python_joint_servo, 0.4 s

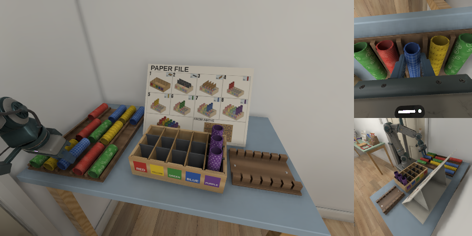R joints -39 -21 -5 136 -15 47 36, 336 136 40, 35 4 -93, -12 99 0, 29. Torso joints 230. Camera 94 -320 427, 80 26 -54, 30 -95 -1
arm.servo_j([-0.675, -0.362, -0.079, 2.370, -0.264, 0.822, 0.625])
arm.gripper.move(0.029)
torso.move(0.230)

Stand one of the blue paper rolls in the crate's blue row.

arm.servo_j([-0.699, -0.316, -0.212, 2.080, -0.276, 1.284, 0.198])
arm.gripper.move(0.023)
